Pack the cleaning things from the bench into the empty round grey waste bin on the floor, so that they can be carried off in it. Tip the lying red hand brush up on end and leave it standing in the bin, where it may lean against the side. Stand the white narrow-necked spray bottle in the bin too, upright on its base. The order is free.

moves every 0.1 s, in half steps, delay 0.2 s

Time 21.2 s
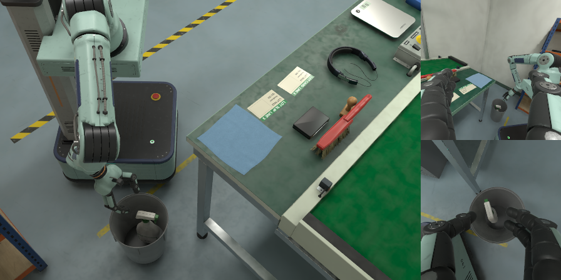C556 R434859421547587486447516417059t500459677i515540678m485540678e434726395 L542699561479507402405475518152t500592677i515409678m485409678e489637640

R518414482528548487500
R519412480529548487500
R521410479529546487500e479396494 Le500500500
R519406480530546489500e479388500
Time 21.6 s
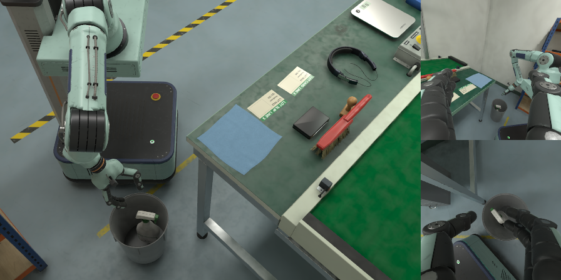C556 R438841417549586486423535446060t500458677i515540678m485540678e431707391 L542699561479507402405475518152t500592677i515409678m485409678e489637640

R519402480530546489500
R523398478531546486500
R522396476531544486500
R525398478532540488500
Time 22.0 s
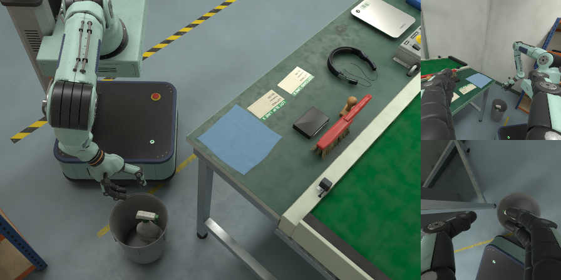C556 R442821413552585488415550484060t500458677i515540678m485540678e428684391 L542699561479507402405475518152t500592677i515409678m485409678e489637640

R529400479532538488500
R534402481530536489500
R536406483529532491500e497394553
R541410485529530491500e496402556
